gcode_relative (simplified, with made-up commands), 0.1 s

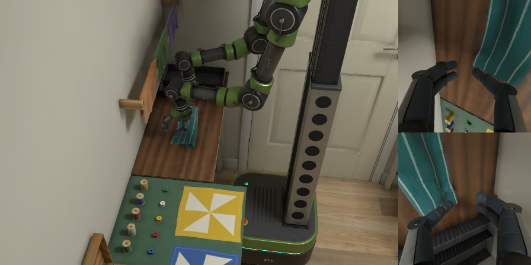R 514 -88 73, 40 1 -92, 92 1 40, 42, tips 0 -30 146, 12 28 147, -12 28 147. L 514 118 73, 41 0 -91, -91 -1 -41, 26, tips 0 22 145, 12 -21 146, -12 -21 146. Base. Camera 181 1669 1506, 10 -73 -68, -99 -13 0

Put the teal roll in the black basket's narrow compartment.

T1 G91 G1 X-6.0 Y5.3 Z2.7 A-0.1 B0.7 C-0.5 S80.8
T1 M100 (thumb) 0.0 -2.1 0.1
T1 M100 (index) 0.0 2.8 0.1
T1 M100 (middle) 0.0 3.0 0.2
T2 G91 G1 X-4.0 Y5.9 Z4.0 A-0.2 B-0.5 C0.8 S27.0
